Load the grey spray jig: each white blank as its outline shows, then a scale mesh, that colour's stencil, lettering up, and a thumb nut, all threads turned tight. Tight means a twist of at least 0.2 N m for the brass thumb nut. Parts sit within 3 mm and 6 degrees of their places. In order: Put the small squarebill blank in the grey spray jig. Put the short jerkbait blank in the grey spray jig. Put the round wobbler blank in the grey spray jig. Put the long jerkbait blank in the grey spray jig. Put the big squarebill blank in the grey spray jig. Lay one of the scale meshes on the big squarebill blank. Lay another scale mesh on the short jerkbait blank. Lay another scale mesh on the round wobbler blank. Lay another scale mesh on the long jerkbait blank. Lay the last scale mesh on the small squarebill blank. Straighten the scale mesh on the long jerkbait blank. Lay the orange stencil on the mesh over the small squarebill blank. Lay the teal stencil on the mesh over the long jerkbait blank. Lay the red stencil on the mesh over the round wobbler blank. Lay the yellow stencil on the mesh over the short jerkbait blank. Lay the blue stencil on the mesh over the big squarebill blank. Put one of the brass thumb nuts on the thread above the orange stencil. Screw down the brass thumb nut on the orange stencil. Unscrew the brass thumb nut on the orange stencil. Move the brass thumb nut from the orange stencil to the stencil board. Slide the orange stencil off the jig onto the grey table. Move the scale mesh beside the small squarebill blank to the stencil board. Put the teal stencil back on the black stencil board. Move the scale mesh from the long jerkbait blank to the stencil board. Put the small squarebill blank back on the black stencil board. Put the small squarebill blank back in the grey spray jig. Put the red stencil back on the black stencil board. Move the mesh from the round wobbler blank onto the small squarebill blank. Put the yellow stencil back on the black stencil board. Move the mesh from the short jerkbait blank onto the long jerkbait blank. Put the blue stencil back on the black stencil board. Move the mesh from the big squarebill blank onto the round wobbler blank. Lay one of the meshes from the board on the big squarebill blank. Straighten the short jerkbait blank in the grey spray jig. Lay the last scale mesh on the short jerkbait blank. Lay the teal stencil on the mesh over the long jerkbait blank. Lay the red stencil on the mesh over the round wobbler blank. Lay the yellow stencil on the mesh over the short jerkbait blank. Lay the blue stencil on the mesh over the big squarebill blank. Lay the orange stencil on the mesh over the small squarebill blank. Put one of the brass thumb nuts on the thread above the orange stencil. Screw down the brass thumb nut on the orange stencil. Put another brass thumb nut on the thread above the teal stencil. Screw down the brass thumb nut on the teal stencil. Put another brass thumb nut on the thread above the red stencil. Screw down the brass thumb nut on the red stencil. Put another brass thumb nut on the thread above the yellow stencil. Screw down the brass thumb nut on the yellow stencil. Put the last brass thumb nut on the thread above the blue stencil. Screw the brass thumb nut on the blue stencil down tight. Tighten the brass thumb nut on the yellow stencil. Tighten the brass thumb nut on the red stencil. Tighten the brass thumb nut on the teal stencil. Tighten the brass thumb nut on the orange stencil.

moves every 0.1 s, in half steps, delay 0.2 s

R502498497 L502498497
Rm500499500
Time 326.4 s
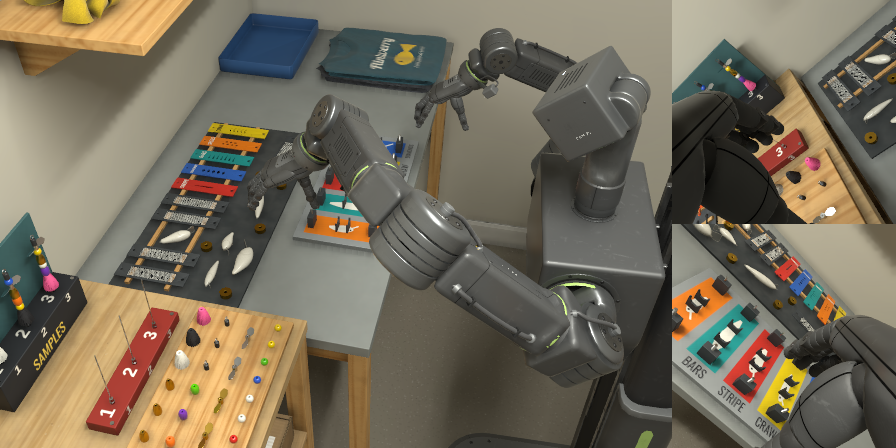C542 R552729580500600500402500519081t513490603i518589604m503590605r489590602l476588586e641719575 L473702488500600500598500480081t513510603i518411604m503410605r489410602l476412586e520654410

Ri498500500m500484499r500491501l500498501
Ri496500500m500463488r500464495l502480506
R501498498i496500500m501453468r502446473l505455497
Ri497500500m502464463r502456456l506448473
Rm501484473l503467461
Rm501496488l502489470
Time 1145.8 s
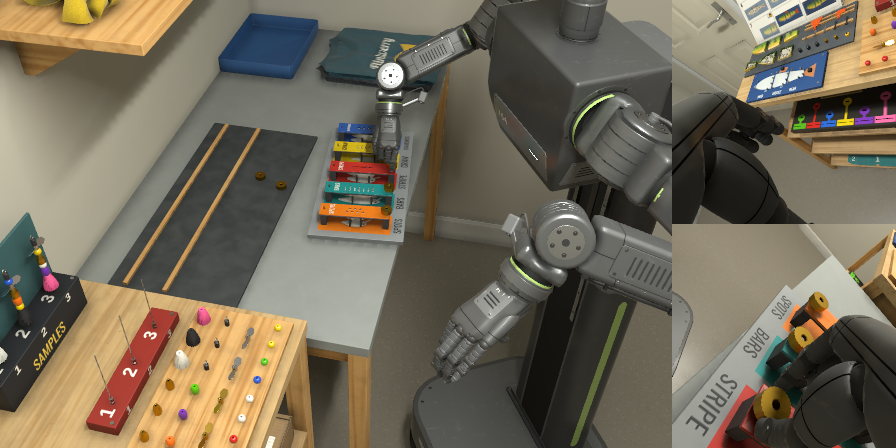C542 R527770599501600500474500403012t512521604i513553606m506537552r491536547l482535543e598694630 L538693400500600500591500543081t513510603i518411604m503410605r489410602l476412586e630668392

R502500501502594501500
R503500500500594503500e579534426
R503500500499594502500
R501500498499594502500
R501500498500596500500e557586348
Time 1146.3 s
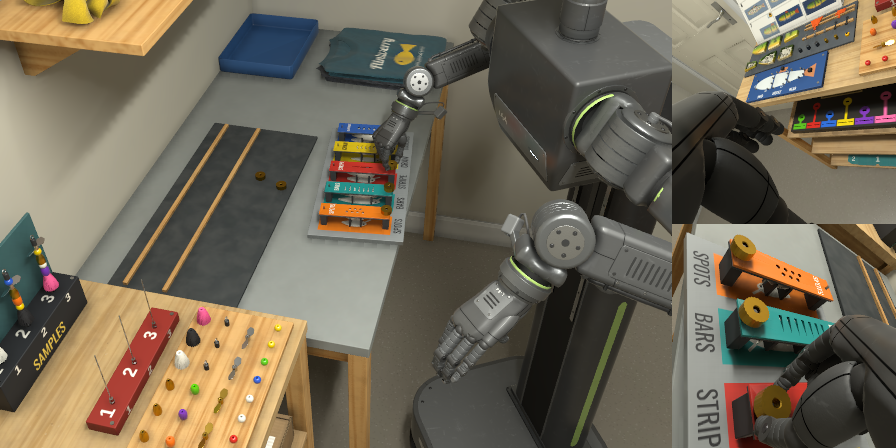C542 R527770599500600500418501442011t513522604i513554606m506537552r491536547l482535543e615700617 L538693400500600500591500543081t513510603i518411604m503410605r489410602l476412586e630668392

R501500498500596500500
R501500498501596498500
R501502498501594498500e501566350
R501502498501594498500e491546384
R501500498500592500500e484534417
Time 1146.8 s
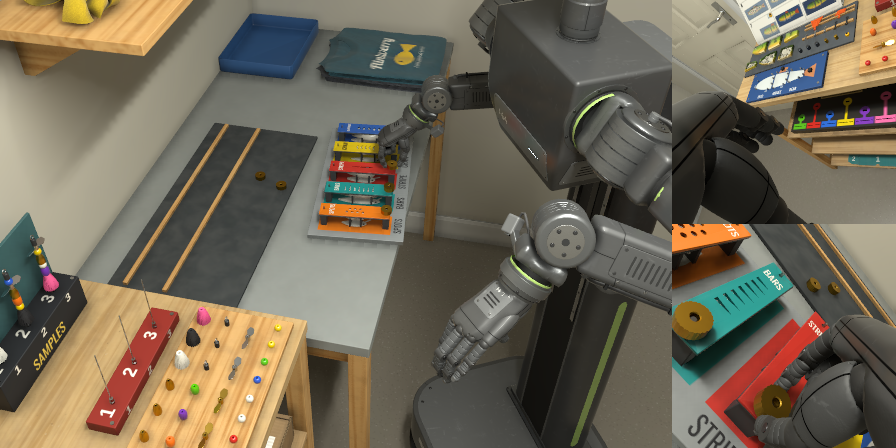C542 R527770600500600499400500509011t513523604i513554606m506537552r491536547l482535543e623717584 L538693400500600500591500543081t513510603i518411604m503410605r489410602l476412586e630668393

R501500498500582500500t502511498e481530439
R501500498502568501500e479524457
R501500498503544500500
hold
hold
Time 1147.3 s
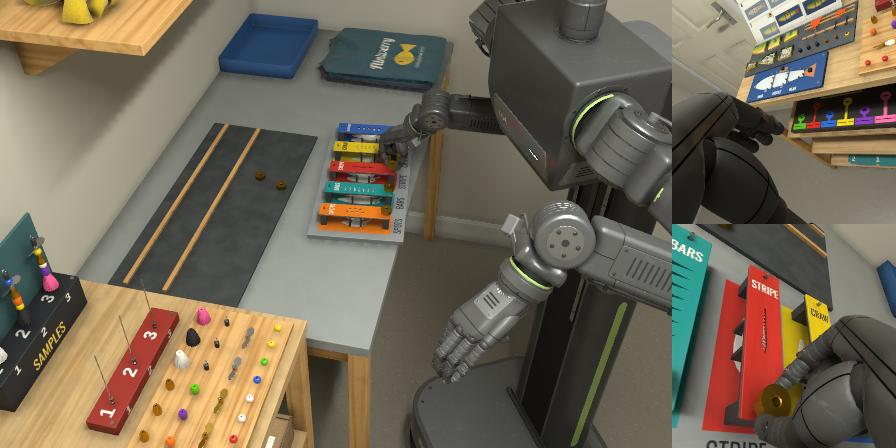C542 R527770600500600500423500564011t514523604i513555606m506537552r491536547l482535543e620723571 L538693400500600500591500543081t513510603i518411604m503410605r489410602l476412586e630668393

hold
hold
R500500500497498500500t500508498i501489497e503496517
R499500502497494500500t500503499i500496499e507488538
R499500502498472499500t500499500i500501500e518474570
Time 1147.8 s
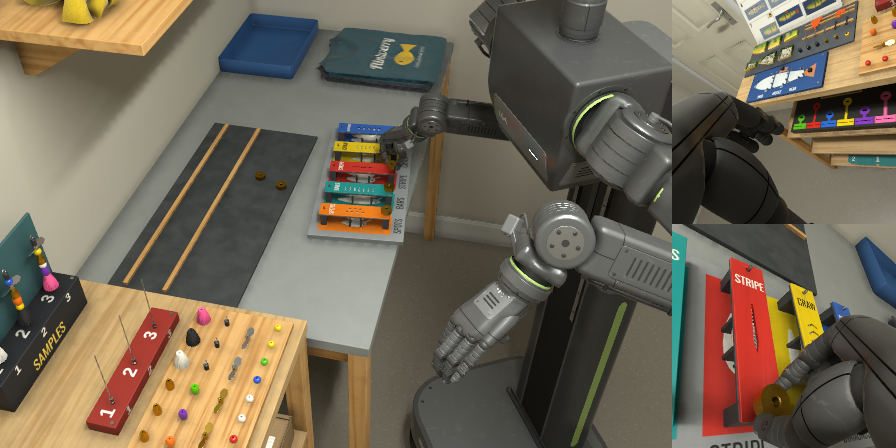C542 R528770600500600500427500569011t514523604i513555606m506537552r491536547l482535543e619723571 L538693400500600500591500543081t513510603i518411604m503410605r489410602l476412586e630668393

R499500502501444498500t500499500i500501500
R499500502500410500500t500498500i500502500
R499500502500386500500t500498500i500502500
R500500500498378499500t500494500i501507500m500500502r500499501l500499501
R501502498498380499500t499492500i500507500m500499505l500500502e438364695
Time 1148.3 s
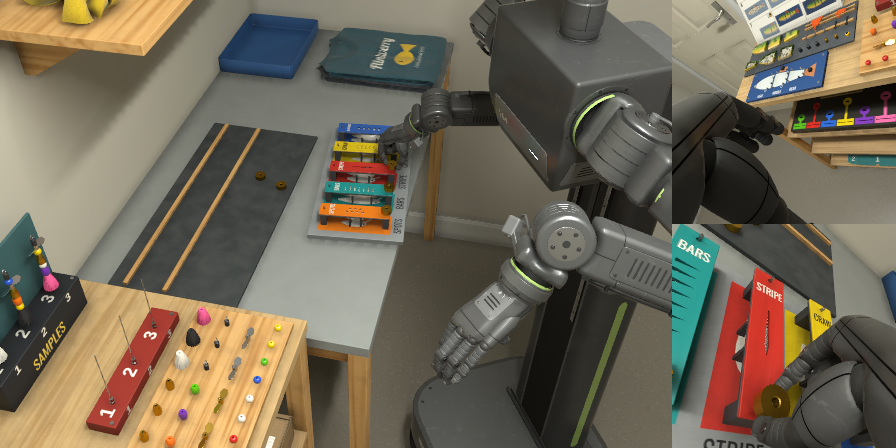C542 R527769600500600501408500539014t514521604i512557606m506537552r491536547l482535543e623711596 L538693399500600500591500542081t513510603i518411604m503410605r489410602l476412586e630668393

R501502498497382498500t499495500i500505499r500500504l500499503e432402636
R498500499497384500500t499499500i500501499m499500505r500499503l501498505e432440589
R496498499499380502500m499500505r500499506e435474559
R497496498498374503500l500500502e438514531
R497496498496368502500m500500503r500500503l500500501e438550507
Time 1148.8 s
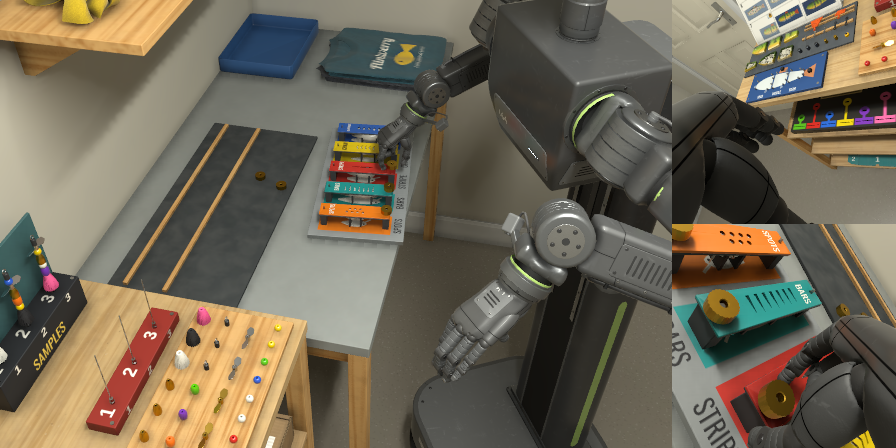C542 R528770600502600501412502453023t513515604i513563605m505537558r492535550l482533547e610692625 L538693400500600500591500542081t513510603i518411604m503410605r489410602l476412586e630668393

R498496496494364501500r500500502l500500501e424552509
R498494496494362501500t500504500i500496500l501499502
R497496498497362500500t500505500i500491500e370478556
R497496500497368500500i500496500e350440566
R499498502498386499500t500504500i500496500e347420559
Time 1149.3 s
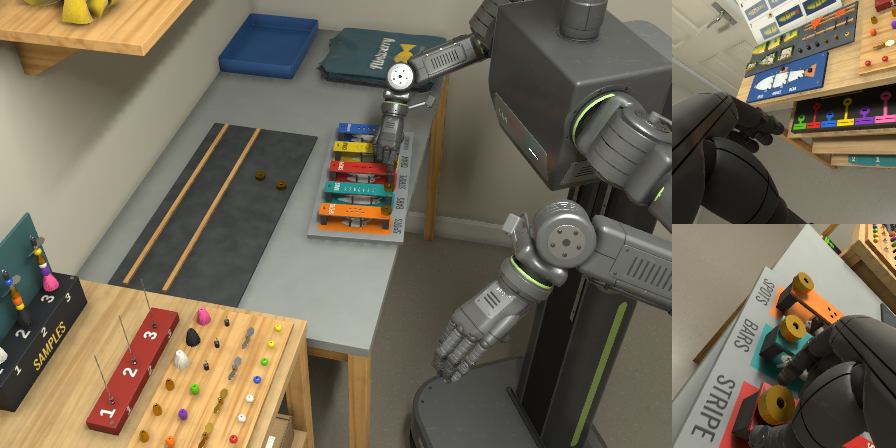C542 R528770599500600500488500401020t513517604i513561605m505537562r492534555l482533550e592697630 L538693400500600500591500543081t513510603i518411604m503410605r489410602l476412586e630668393

R500498503500420497500t500504500i500497500e384430539
R502498504501474498500t500501500i499500500
R502498501500528500500t500505499i500496499m500500499l500500499
R503498500500568500500t500509497i501491497m500500497r500500497l500500498e575520488
R504498501500592500500t500507498i501493498l501500498e593516484
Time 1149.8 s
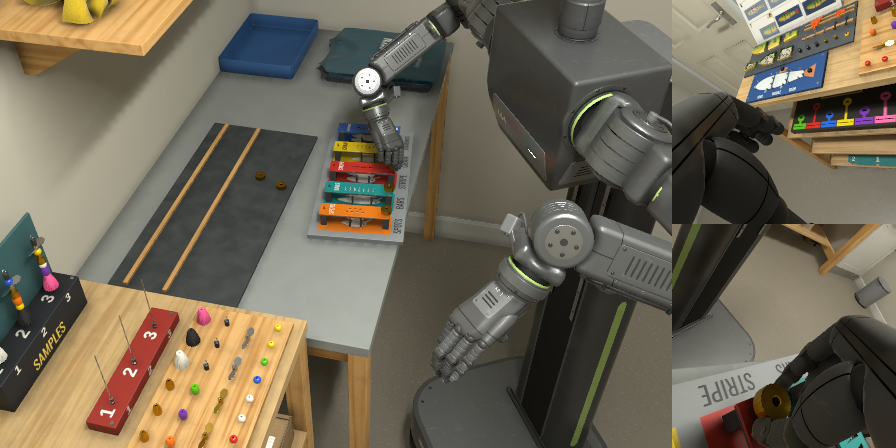C542 R527770599500600500546500411014t513521605i513557605m505537562r492534555l482533550e574687638 L537693400500600500591500542081t513510603i518411604m503410605r489410602l476412586e630668393

R503498502500602500500t501508498i501494499m500500497l501500498
R502498501500606500500t503509498i501494499m500500497r500500498l501500498e599504476
R502500501500608500500t503511498i501492498r500500498
R502500501502608501500t503512497i501490497m500500497r500500498l500500498
R502500501502608501500i501489497r500500498l500500498
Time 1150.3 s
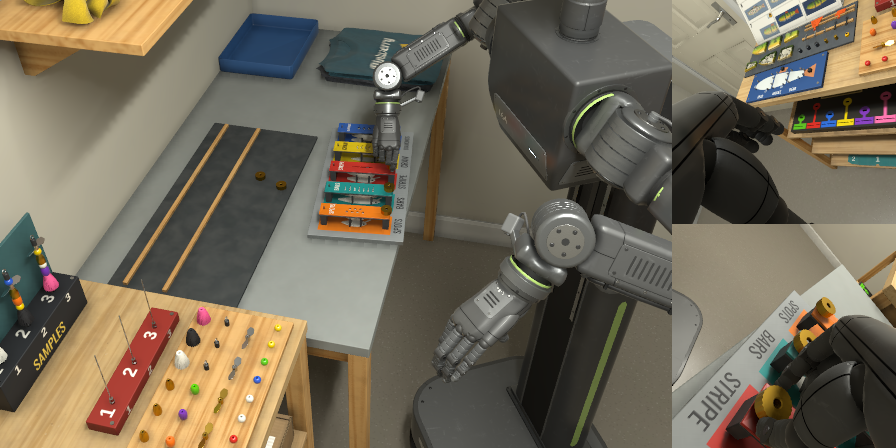C542 R527770599501600500480500402011t512522604i513555605m505537558r492534552l483533547e593689634 L538693400500600500591500543081t513510603i518411604m503410605r489410602l476412586e630668393

R500498503500606503500t504514496i502487496m500500498r500500498
R500498500499606502500i502486496m500500498r500500498l500501498e596544424
R500498500499606502500r500501498
R500498500500608503500
R499500502502608501500m500501499l500501499
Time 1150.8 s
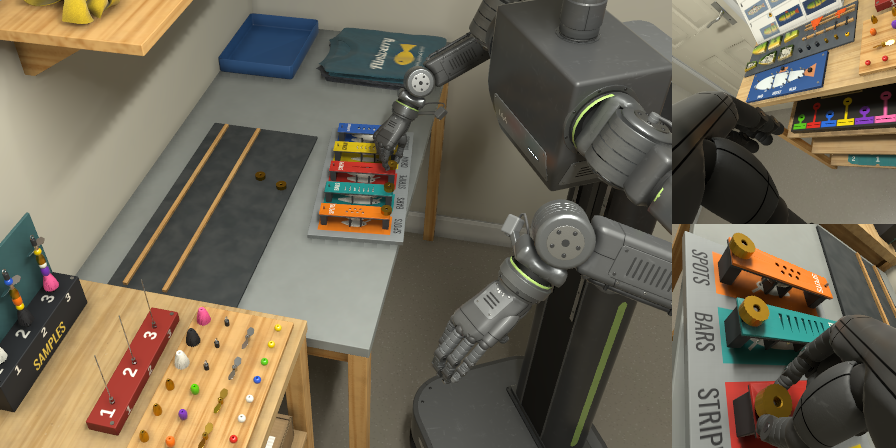C542 R527770600501600500417501445010t512524604i513555605m505537554r492534549l482533544e613695621 L537693400500600500591500543081t513510603i518411604m503410605r489410602l476412586e630668392

R499500502502610501500e546620288
R500500500500610500500e514606292
R500500500500608500500r500501499l500501499e491580322
R500500500501604498500e479556370
R502500501501590498500e474538411
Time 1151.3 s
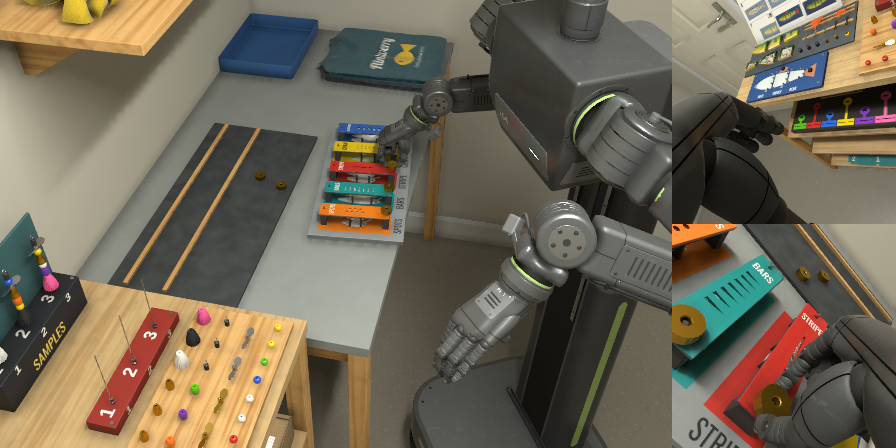C542 R527770600500600499402500520010t513523604i513555605m505538553r492535548l482534543e623718582 L538693400500600500591500543081t513510603i518411604m503410605r489410602l476412586e630668393

R500500503500570500500t502508498i501492498e476526448
R500498503500542503500t500501500i500498500e487512481
R499498502500510503500t500499500i500501500e505494531
R499500502502472501500t500499500i500502500e521464597
R499500502501436498500t500498500i500502500
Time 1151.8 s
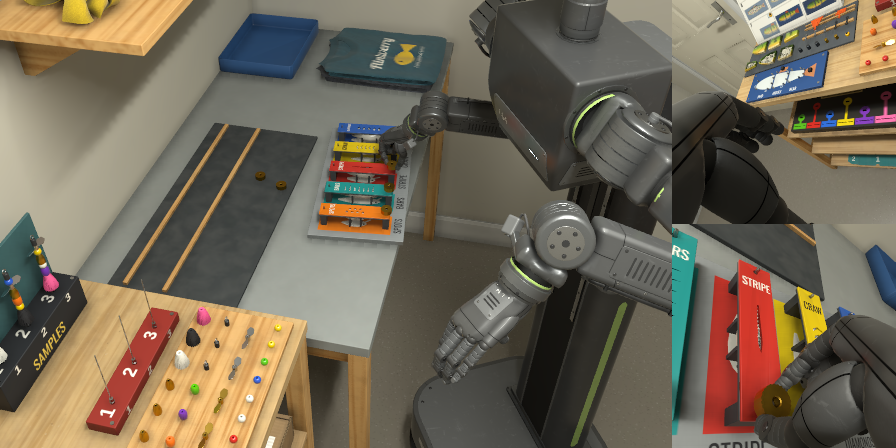C542 R527770600500600499426500567012t513522604i513556605m505538553r492536547l482535542e620722572 L538693399500600500591500543081t513510603i518411604m503410605r489410602l476412586e630668393

R500500503501402498500t500498500i500503500
R502500501498384499500t500495500i500506500m500499503r500500501l500498502
R502502501498378499500t500494500m500499506r500498505l500498504e450352717
R501502498497382498500t500496500m500499506r500500504e435378666
R500500500497384498500m500500505r500499503l501499505e436422607
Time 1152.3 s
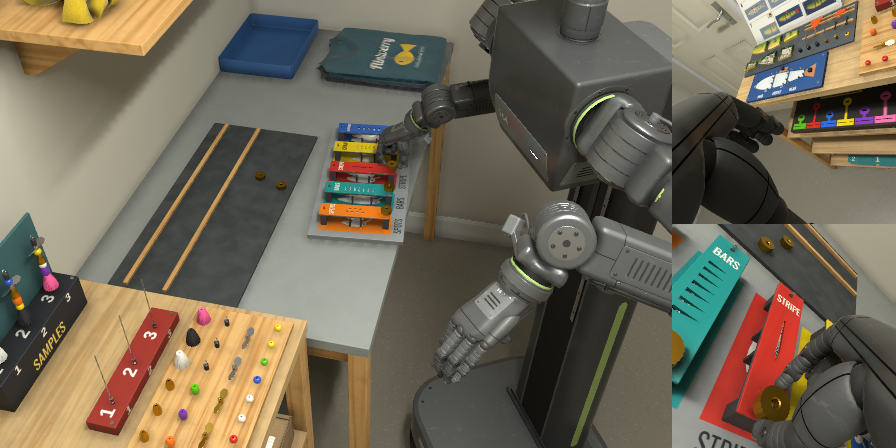C542 R527770600500600501401500515019t513518604i513561605m505537555r492535548l482534543e620702611 L538693400500600500591500542081t513510603i518411604m503410605r489410602l476412586e630668393

R497498500497384500500m500500504r500500502e435456571
R496496499498378503500e436486550
R496496499498372503500r500500502e439522525
R496494499496366502500l500500501e436554505
R497494498494364501500r500500503
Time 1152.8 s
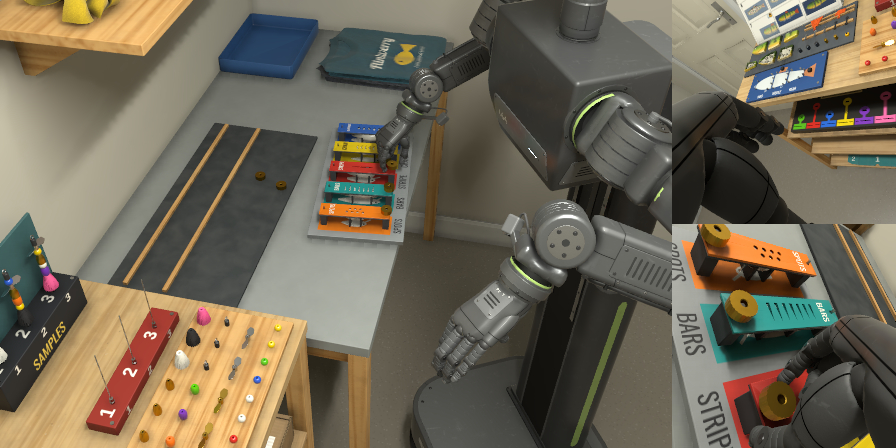C542 R528770600502600502425502434022t513515604i513563605m505536562r492534553l482532549e606693627 L538693400500600500591500543081t513510603i518411604m503410605r489410602l476412586e630668392

R498494496494362501500t500505500i500495500
R498496499496362502500e365470555
R499496502497374500500i500495500e356440558
R498496503498392499500t500504500i500495500e357426549
R500496503i500496500e400440531
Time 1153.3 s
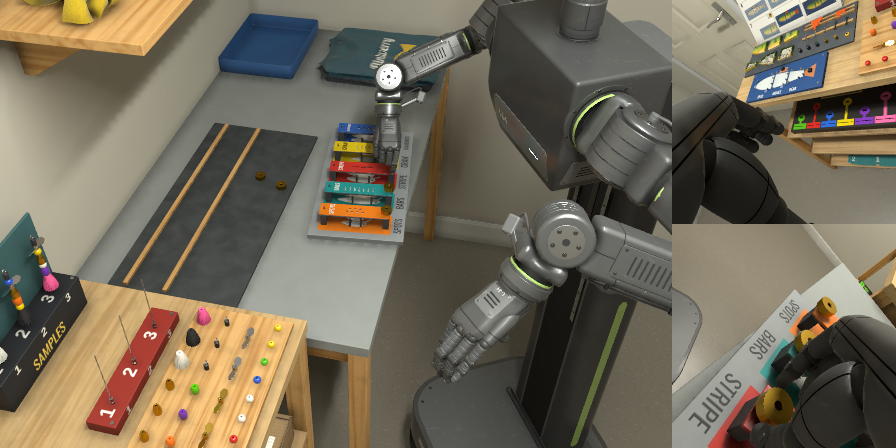C542 R528770599500600500515500401017t513519604i513559605m505536562r492534556l482532550e583693634 L538693400500600500591500542081t513510603i518411604m503410605r489410602l476412586e630668393

R500498503500492500500t500501500e475474511
R503498500500544500500t500506499i501493498m500500499r500500499l500501499e542506496
R503498500500578500500t501511497i502488496m500500497r499500497l500500498e579512491
R503498502500596500500t501509498i501491497l501500498e592510486
R503500502500604500500t502511497m500500497l501500498
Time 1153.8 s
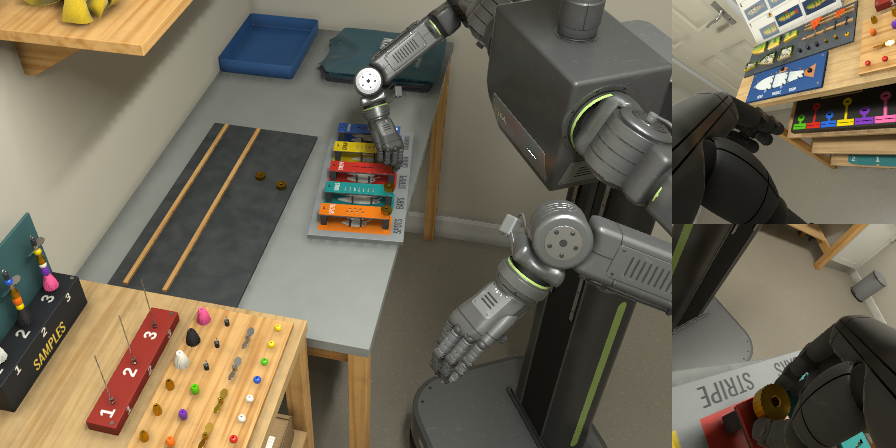C542 R527770599500600500534500406013t512520604i513555605m505536561r492534555l482533549e578688637 L537693400500600500591500542081t513510603i518411604m503410605r489410602l476412586e630668393

R500500503500606500500t503511497i501491497m500500497r500500498l501501498
R500498503500608500500t503512497i501489497r500500498e596502471
R500498503502608501500m500500497r500500498l500500498
R502498501500608503500t503513497i502487496r500500498l500500498e588504461
R499498502500606503500i502486496m500500498r500500498e594526443
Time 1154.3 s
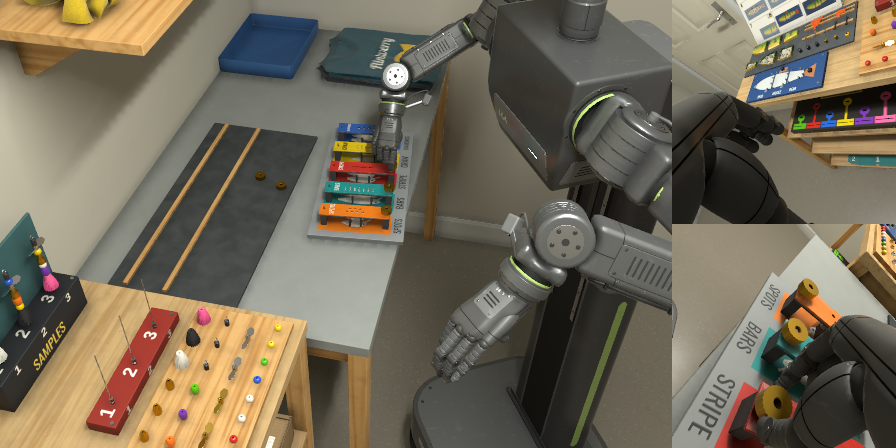C542 R527770599501600500460501408010t512523604i513555605m505536557r491534552l483534546e598689632 L538693400500600500591500543081t513510603i518411604m503410605r489410602l476412586e630668393

R500498500500606503500
R499498502500608503500m500501498r500501498l500501499e604592368
R499498502500608503500
R499500502499608502500
R500500503500608500500t502510498i502489497r500501499l500501499
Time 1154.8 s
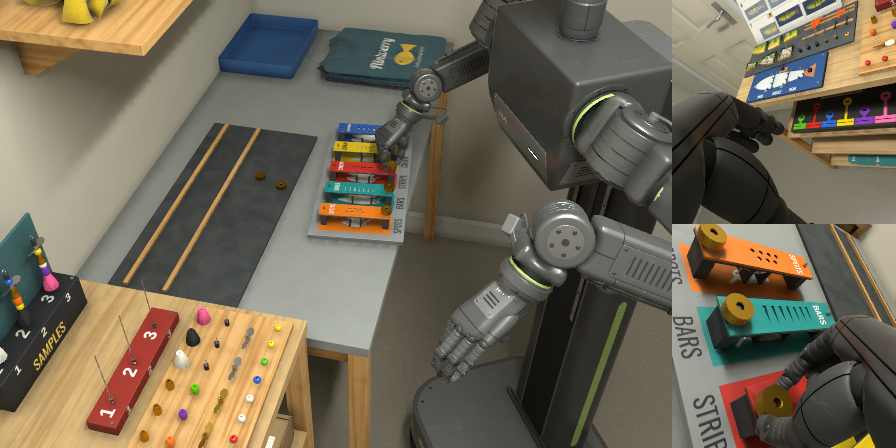C542 R527770600501600500407501463010t513523604i513555605m506537554r492535549l482534544e618702612 L538693400500600500591500543081t513510603i518411604m503410605r489410602l476412586e630668392

R502500501501608498500t502512497i502487496r500501499e506596303
R502500501501606498500t502513496e487572339
R502500501501598498500r500501499e476548383
R502500501502584501500i502486496e474534424
R500500503502560501500e479522455
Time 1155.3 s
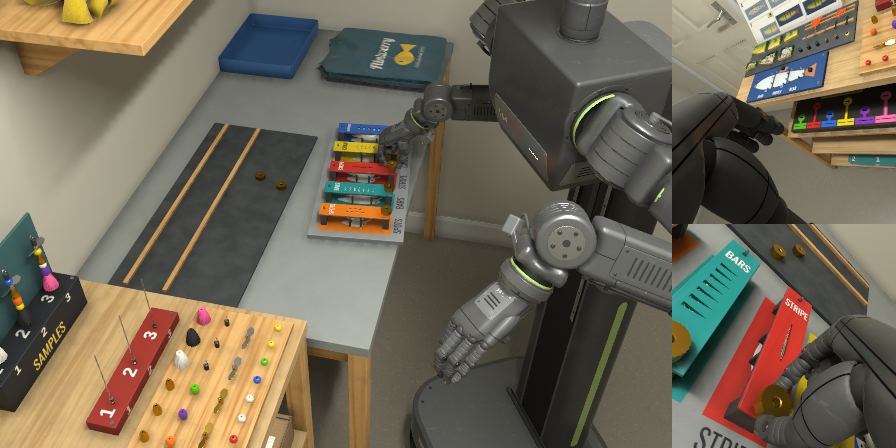C542 R527770600501600499408501540010t513523604i513555605m506537553r492536548l482535543e621720576 L538693399500600500591500543081t513510603i518411604m503410605r489410602l476412586e630668393

hold
Rt502510497i502488496
Rt502505499i501493498
Rt501504499i500495498
Rt501505499i500495499m500500501r500499501l500499501
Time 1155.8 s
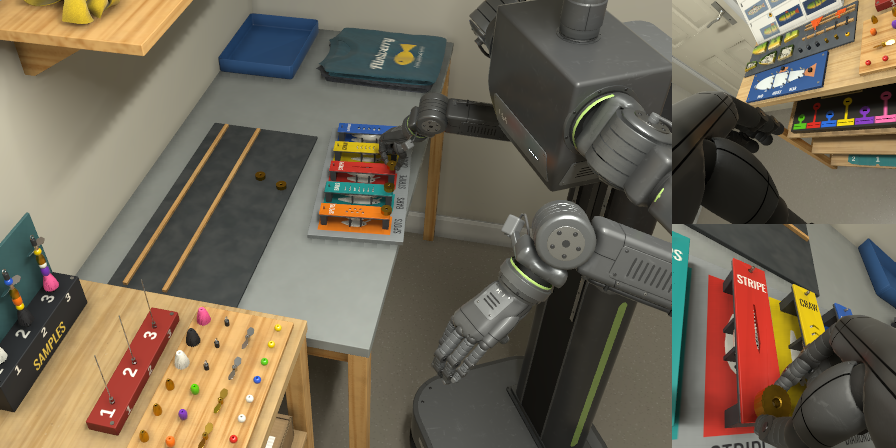C542 R527770600500600500427500568011t513522604i513554605m506537553r492536547l482535543e619723570 L538693400500600500591500543081t513510603i518411604m503410605r489410602l476412586e630668393

hold
hold
hold
R499500504
hold
Rt501507499i501493499m500500501
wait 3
Rt500505499i500497499e501498508
R499500502499496502500t500501500i500499500e509492529
R499500502500474500500t500499500i500501500e520468587
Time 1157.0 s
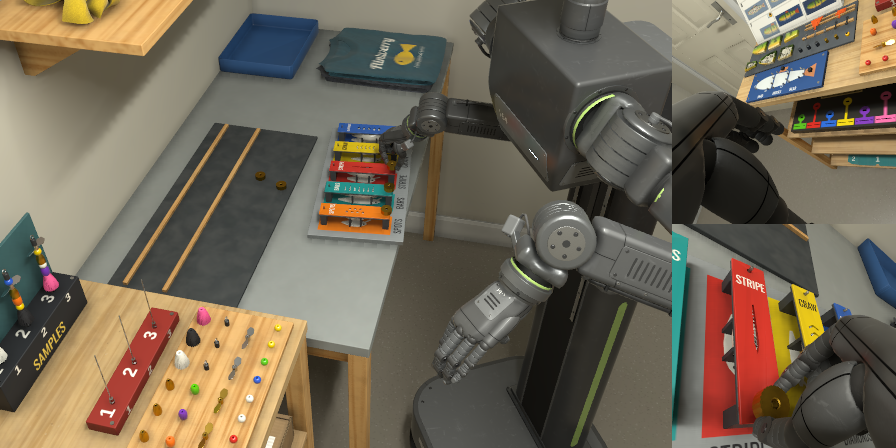C542 R527770600500600500427500568012t513521605i513554606m506537555r492535548l481534544e619723570 L538693399500600500591500543081t513510603i518411604m503410605r489410602l476412586e630668393

R499500502500446500500t500499500i500501500
R500502503501412498500t500498500i500502500e522406683
R500502503498388499500t500498500i500503500
R502502501498378499500t499495500i500508500m500500501r500500501l500500501e461352725
R503500500497380498500m500498503r500499504l501499503e439368681
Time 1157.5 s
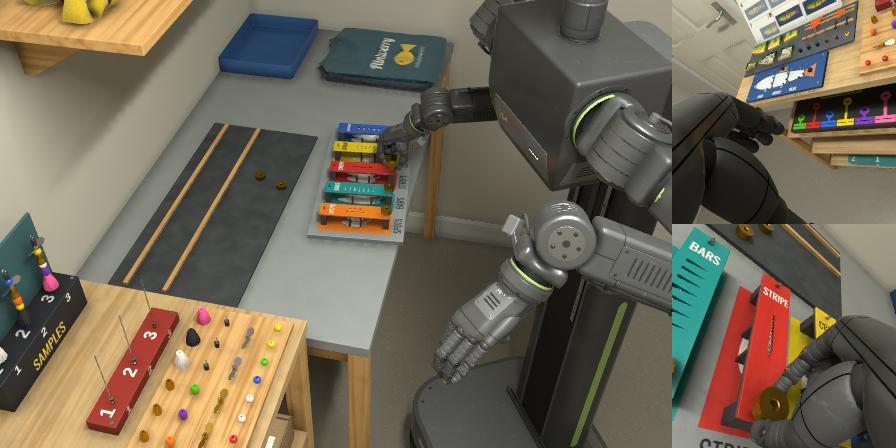C542 R527770600500600501405500530016t513518605i513557606m506537555r492535548l481534544e622710599 L538693400500600500591500542081t513510603i518411604m503410605r489410602l476412586e630668393

R501500498497384498500t500498500m500499506r500499503e437410620
R498498499497384500500m500500505l500500502e436446580
R497498500496382502500t500501500m500501504r500500502l500500501e433474557
R496496499498376503500l500500501e438512531
R496496499496370502500l500500501e438548507
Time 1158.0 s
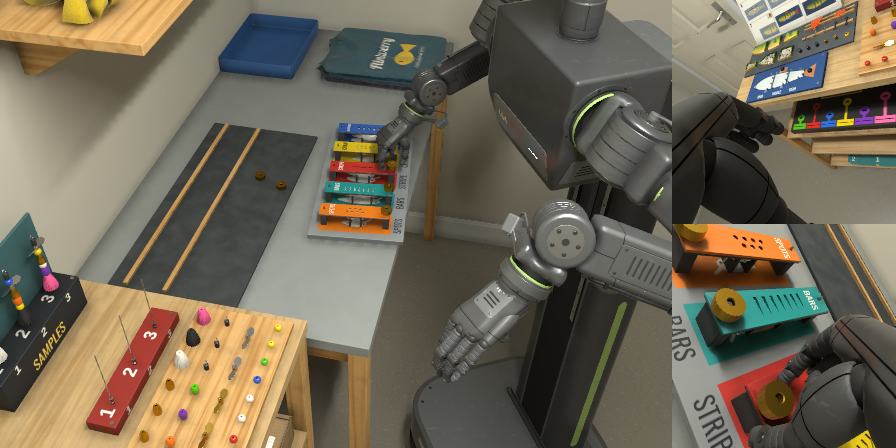C542 R528771600502600501416502446023t513515605i513564606m506537561r492534552l482534547e609691626 L538693400500600500591500542081t513510603i518411604m503410605r489410602l476412586e630668393

R497494498496364502500m500500501r500500502l500500501e425552507
R498496496494362501500t500505500i500494500r500499503l501499503
R500496497496362502500t500506500e374486549
R500496500497368500500i500493500e352442563
R499496502498386499500t500505500i500495500e355426555
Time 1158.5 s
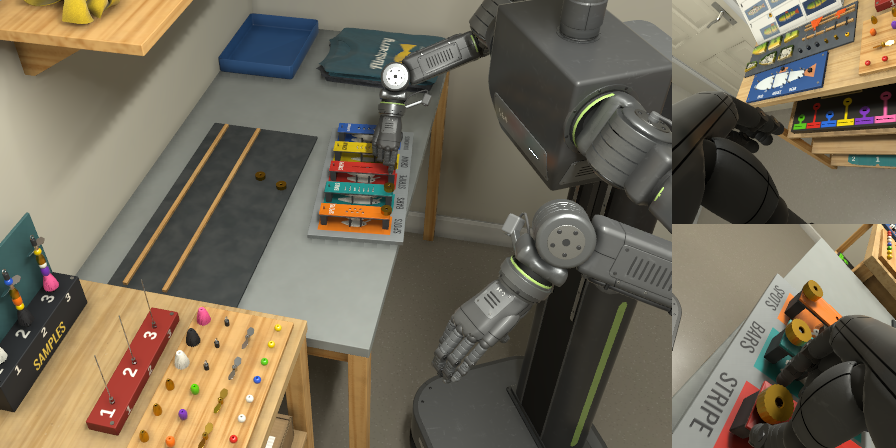C542 R528770599500600501498501400017t513519605i513560606m506537562r492534555l482533550e592697631 L538693400500600500591500543081t513510603i518411604m503410605r489410602l476412586e630668393

R499498504500420497500t500504499i501495499r500500499e383432538
R500498503500476500500t500509497i501491497m500500498r500500498l500500498
R502498501500528500500t500513496i502485495m500500497r500500497
R502498501500570500500t501512496
R502498501500592500500t501513496i502485495m500500497r500500497l501500498e587512487
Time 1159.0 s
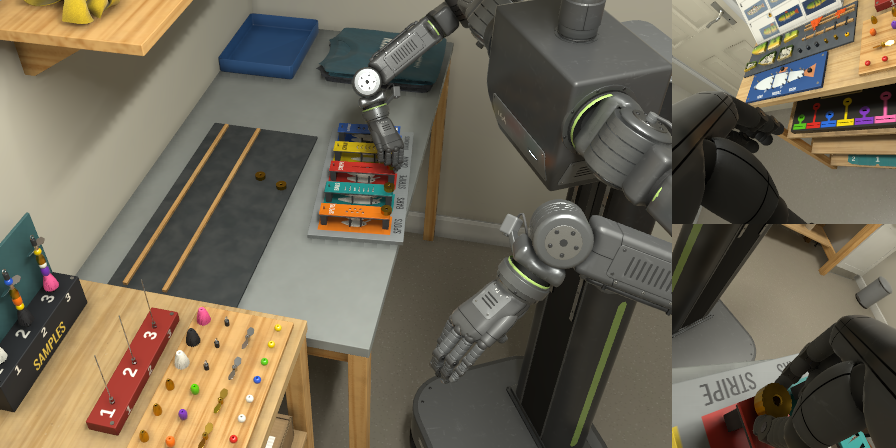C542 R527770599500600500542500409011t513523604i513556605m506537561r492533554l482532549e574687638 L537693400500600500591500542081t513510603i518411604m503410605r489410602l476412586e630668392

R500498503500602500500m500500497
R500498503500604500500r500500498l501500498e598504478
R500498503500606500500m500500497r500500498l500500498
R500498503500606500500
R500498503500606503500t502513497m500500498r500500498l500500498
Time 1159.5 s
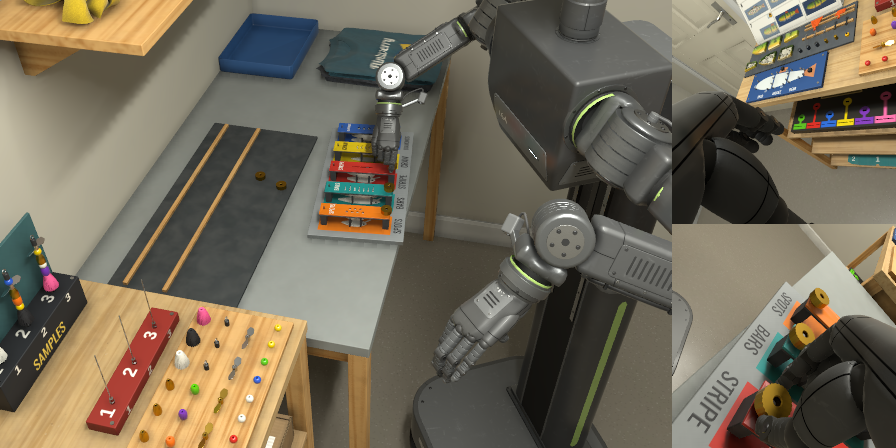C542 R527770599501600500472500404010t513523604i513555605m506537557r492533551l483532546e593689634 L538693400500600500591500543081t513510603i518411604m503410605r489410602l476412586e630668393

R500498503500606503500m500500498r500501498l500501498e591516450
R502498501500606503500e597546422
R500498500500606503500
R499498502500606503500m500501499r499501499l500501499
R499498502500608500500
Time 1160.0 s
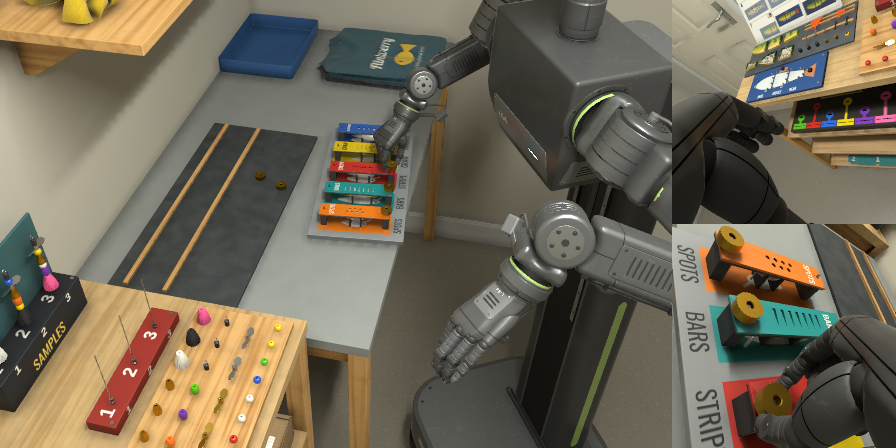C542 R527770600501600500412501452010t513523604i513555605m506537554r492534548l482533544e613695621 L538693400500600500591500543081t513510603i518411604m503410605r489410602l476412586e630668393

R499498502500608500500
R500498500500608500500
R500500500501608498500e492580325
R500500500501602498500r500501499l500501500e478556372
R499498502501588498500e473538418
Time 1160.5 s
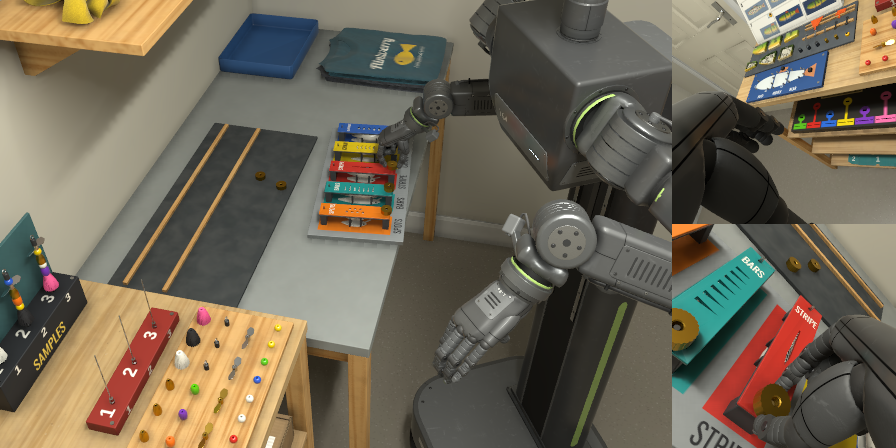C542 R527770600500600499404500529011t513523604i513555605m506538553r491535548l482534543e622718582 L538693400500600500591500543081t513510603i518411604m503410605r489410602l476412586e630668393

R500498503502568501500t501508498i501491498e478524452
R499498504500540503500t500501500i500499500r500499500l500499500e488512486
R498498503500508503500t500499500i500501500r500499501e504492535
R498498503500470500500t500499500i500502500e521462600
R499500502501434498500t501499500i500502500
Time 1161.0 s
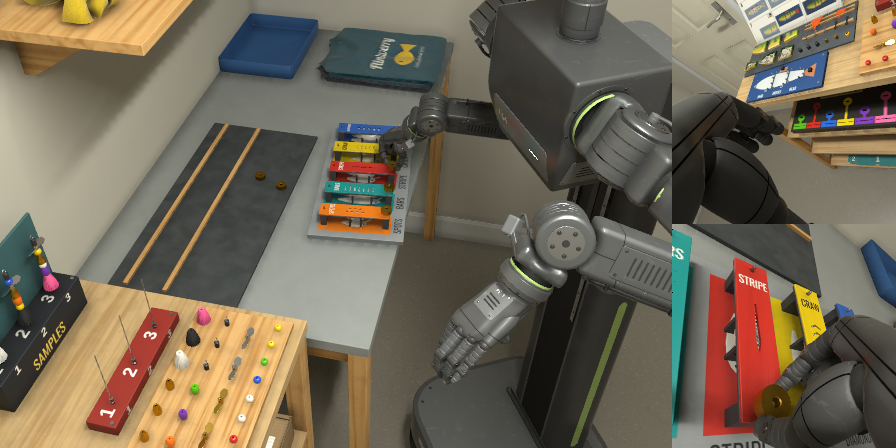C542 R527770600499600499426500567014t513521605i512556605m506538553r492535547l481534543e619723573 L538693399500600500591500543081t513510603i518411604m503410605r489410602l476412586e630668393

R500502503501402498500t501499500i500503500e516396695
R502502501500382500500t500495500i500505500m500499503r500500502l501500501
R503502500498378499500i500505500m500500505r500498503l501499503e452352718
R504502498497380498500i500504500m500500505r500499505e435380663
R501502498497384498500t499499500m499500505r500500503l500499505e435422606
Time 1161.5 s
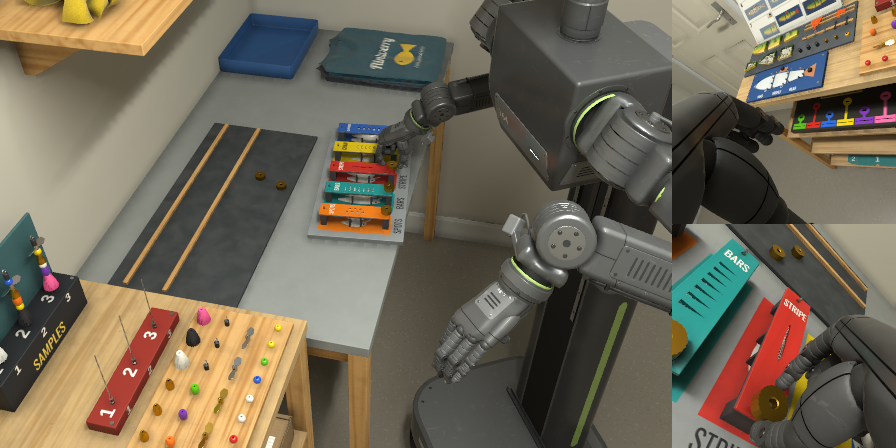C542 R527770600500600501400500507021t513516605i512561605m506537556r492534549l482534544e620702611 L538693400500600500591500542081t513510603i518411604m503410605r489410602l476412586e630668393

R498498499497384500500m499499504r500500502e434454573
R497496500499380502500m500499504r500500502e433484550
R497496500498372503500m500500502e437522525
R496494499496366502500r500500502l500500501e435554504
R497496498494362501500t500502500e416546513
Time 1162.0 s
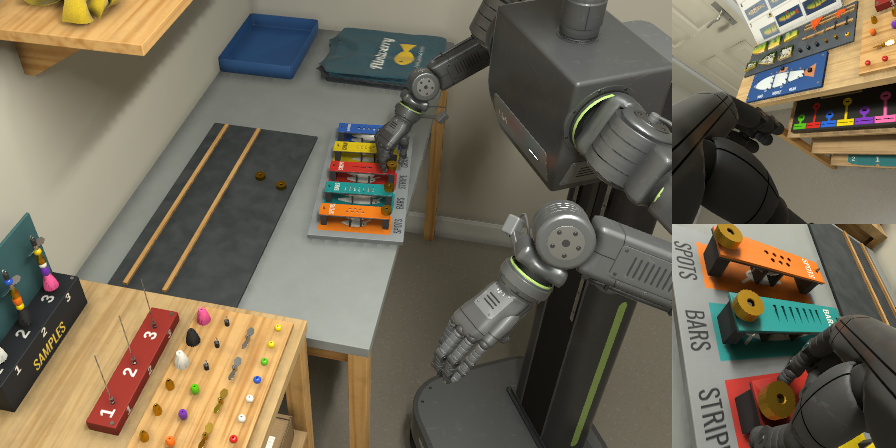C542 R528771600502600502431502428022t512515605i513563605m505536562r492533554l482533549e606692627 L538693400500600500591500543081t513510603i518411604m503410605r489410602l476412586e630668393

R498494496494362501500t500506500i500495500
R498496499497362500500e363468558
R499496502497374500500t500506500e352436563
R500496503498392499500t500505500i500495500e355422552
Re402438532
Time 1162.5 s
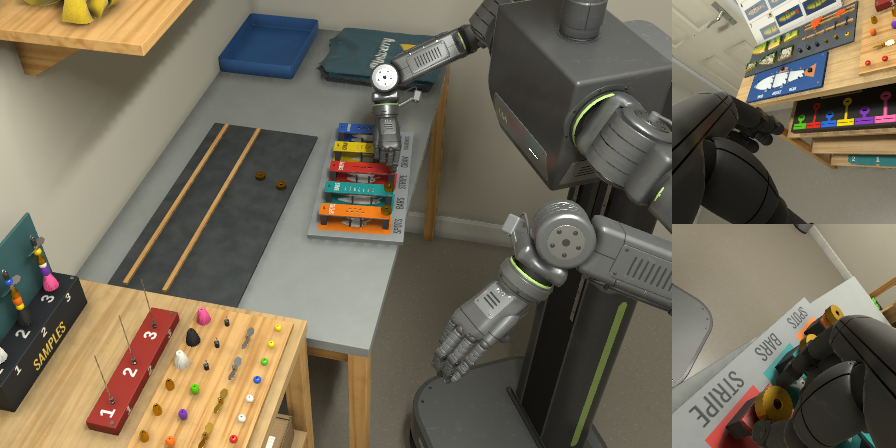C542 R527770599500600500523500403015t513520605i513559605m505537562r492533555l482533550e583693634 L538693400500600500591500543081t513510603i518411604m503410605r489410602l476412586e630668393

R500498503500490500500t500504498i500497499
R502498501500542500500t500509497i501492498m500500498r500501498l501500498
R503498500500578500500t501514496i502487496m500500497r500500497
R503498500500596500500e593512484
R502498501500604500500t503515496i502487496m500500497r500500498l501500498
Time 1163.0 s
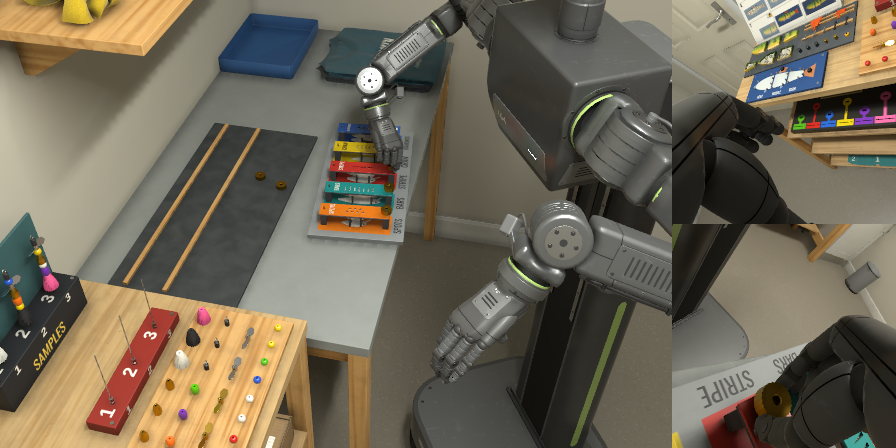C542 R527770599500600500528500404010t512523604i513555605m505537560r492534553l482533548e578687637 L537693400500600500591500542081t513510603i518411604m503410605r489410602l476412586e630668392

R502498501500606500500r500500498e597504477
R500498503500608500500m500500497r500500498l501500498
R502498501500606500500r500500498l500500498
R502498501500606503500e590508459
R502498501500606503500m500500498r500501498l500500498e591526443
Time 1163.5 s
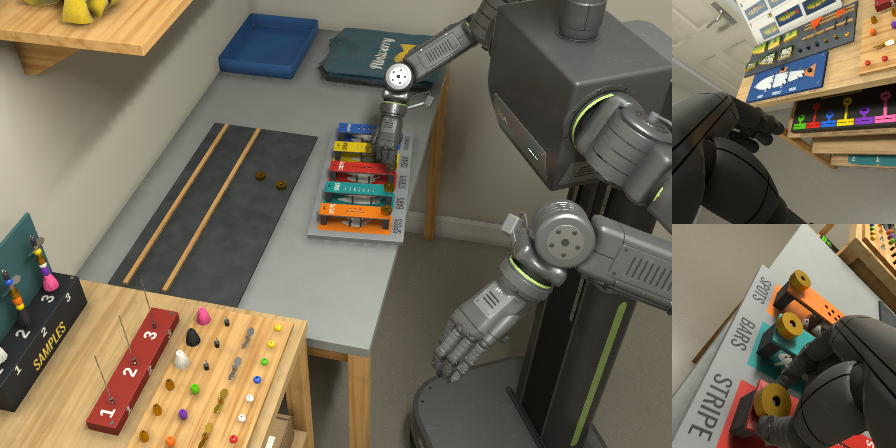C542 R527770600501600500453501412010t511524604i514555605m505537556r492533550l483533546e597689633 L538693400500600500591500543081t513510603i518411604m503410605r489410602l476412586e630668392

R500498500500608503500
R500498500500608503500e603592370
R499498502500608503500t504514496m500501498r500501499l500501499
R499498502500608500500
R499498502500608500500
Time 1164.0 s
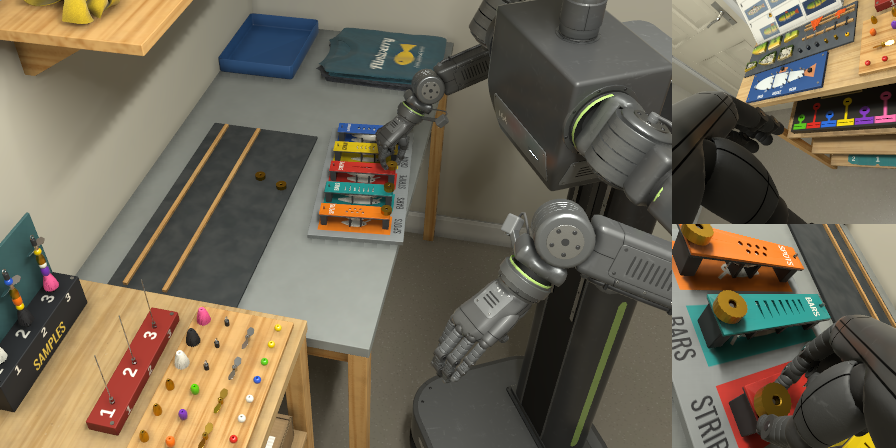C542 R527770600500600500404500471010t512524604i514555605m505537554r492534548l482533544e618702612 L538693400500600500591500543081t513510603i518411604m503410605r489410602l476412586e630668392

R500500500500608500500e507596302
R500500500501608498500r499501499l500501500e486572336
R498500499501598498500e475550382
R497500500503586500500e471536421
R499498502502560501500
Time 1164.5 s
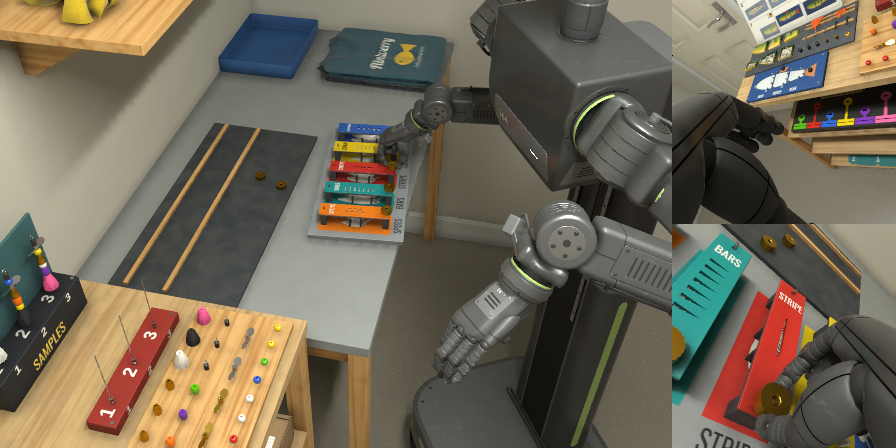C542 R528770600501600499411501546010t513524604i514555605m505538553r491536547l482534543e621720576 L538693399500600500591500543081t513510603i518411604m503410605r489410602l476412586e630668393

R498498503502534501500e485516477
hold
hold
hold
Rt504514496i501489497
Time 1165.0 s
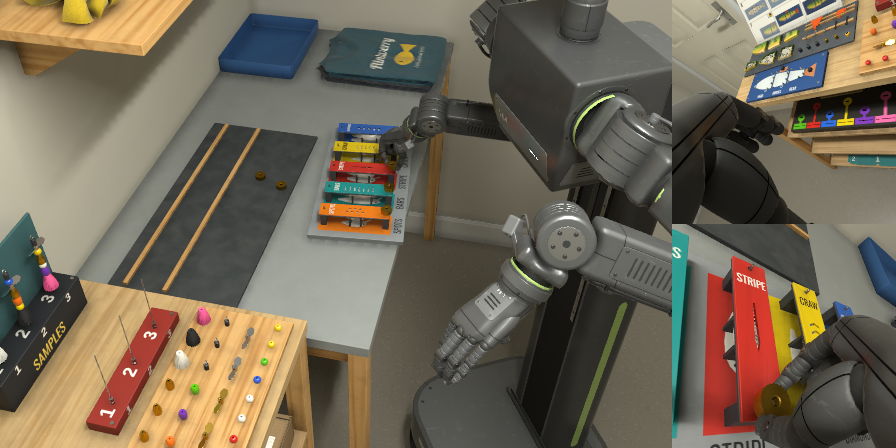C542 R528770600500600500427500568011t512523604i514554605m505538553r491536547l482535543e619723570 L538693399500600500591500543081t513510603i518411604m503410605r489410602l476412586e630668392

Rt502507499i500495499e501498508
R498500503499496502500t499500500i500501500e506490529
R498500503500474500500t500499500e520468587
R499500502500444500500t500499500i500502500
R499500502501410498500t500499500i500502500e522408683
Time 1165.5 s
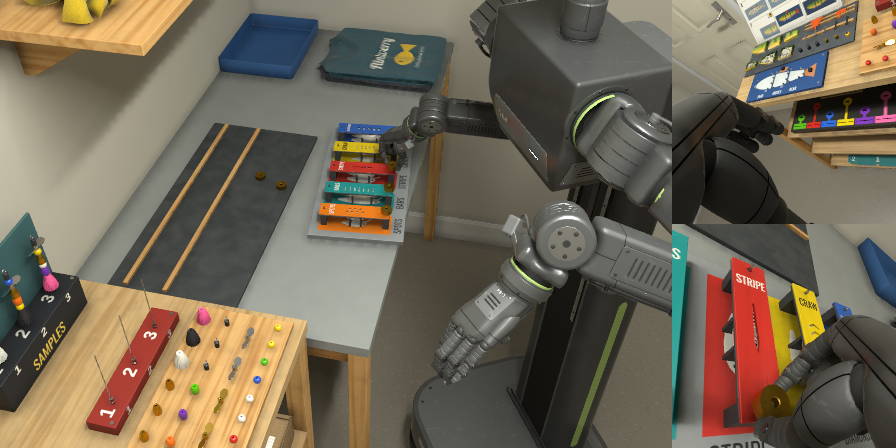C542 R527770600500600500424500565014t512521605i513555605m505538553r491536547l482535543e620722575 L538693399500600500591500542081t513510603i518411604m503410605r489410602l476412586e630668393

R499500502498388499500t500498499i500504500
R502502501498380499500t500495499i500505500m500499504r500499503l500499503
R503502500497380498500i500505500m500498506e438366683
R502502497497384498500t500497500i499504500m500498506r501497504l501498503e436408621
R498498499497384500500m500500505r500499505l501499504e436446580
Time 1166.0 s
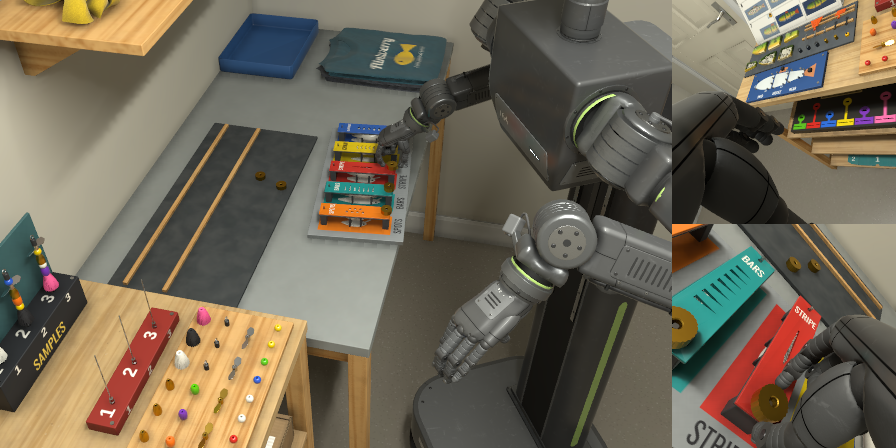C542 R527770600501600501400501495021t513516604i513561605m505537556r491535549l482534545e617698616 L538693400500600500591500542081t513510603i518411604m503410605r489410602l476412586e630668393

R497496500499382502500m500501504e436474557
R497496500498376503500t500501500e439510532
R497496498496368502500r500500502l500500501e440548508
R497496498496364502500l500500501e430562501
R498496496496362502500t500504500i500496500
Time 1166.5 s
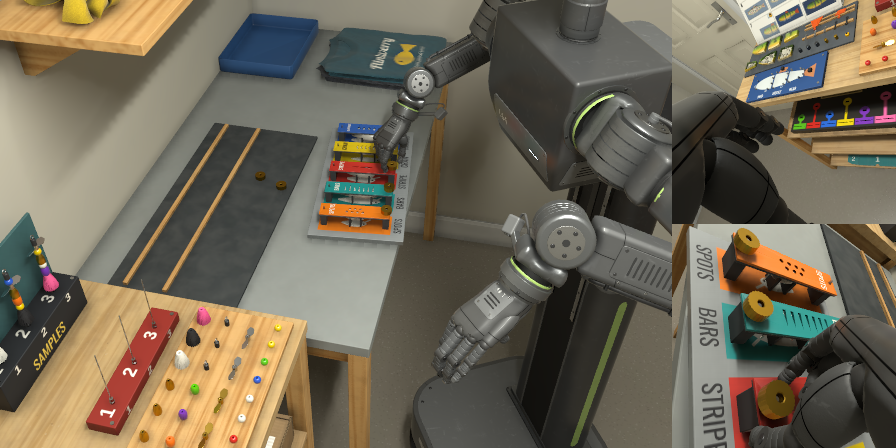C542 R528771600501600502441502419022t513515604i512563605m505537562r491534555l482533549e604694627 L538693400500600500591500543081t513510603i518411604m503410605r489410602l476412586e630668393

R498496499497362500500t500505500e373482551
R500496500498370499500e353440565
R500498503498388499500t500504500i500496500e353422558
R500498503498422499500t500503500e388436537
R502498504498476499500t500499500i500496500
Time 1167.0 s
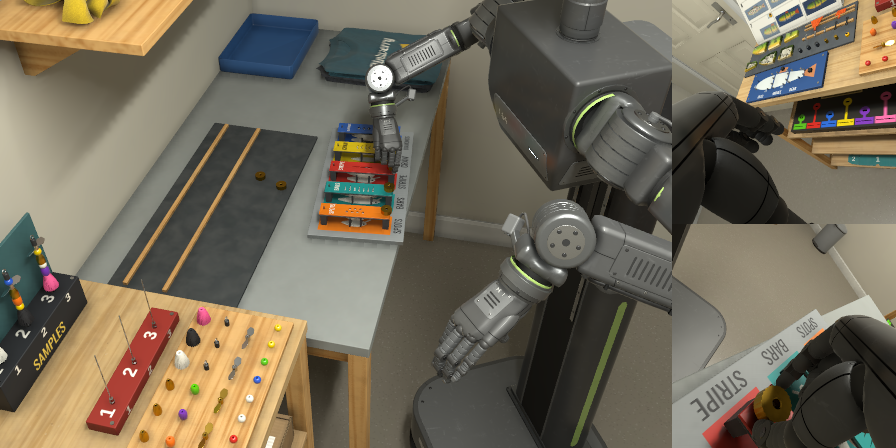C542 R527770599499600500533500406016t513520604i513559605m505537562r492534555l482533550e579691635 L537693400500600500591500543081t513510603i518411604m503410605r489410602l476412586e630668393

R502498501500528500500t500499500i500498500e524502498
R503498502500568500500t500505499i501495499r500500499
R503498502500590500500t501511498i502490498m500500497r500500498l500500498e588514485
R503500502500602500500t501513497i502489497r500500497l501500498
R500500503500604500500t501513497i501489497
